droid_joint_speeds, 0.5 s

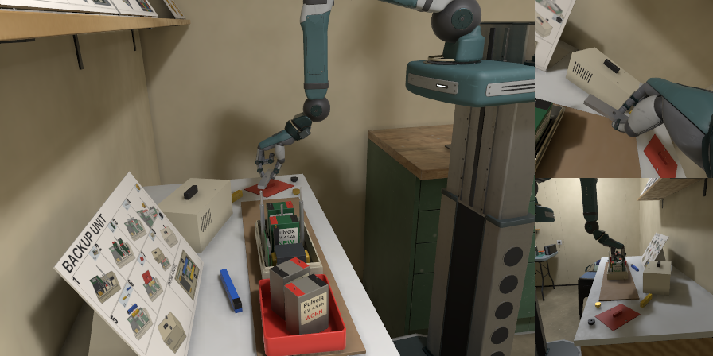R joints 21 60 120 -45 11, 526 -156 161, 17 5 -98, 86 -49 13, 6, tips 15 33 124, 16 63 125, 6 45 64. Torso joints 952. Camera 785 1007 587, -20 -92 -35, -97 23 -5

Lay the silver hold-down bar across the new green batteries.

[-0.49, -0.14, 0.22, -0.15, -0.04, 1.00, 0.000, 0.000, 0.000, 0.000, 0.000, 0.000, 0.000, 0.000, 0.000, 0.000]
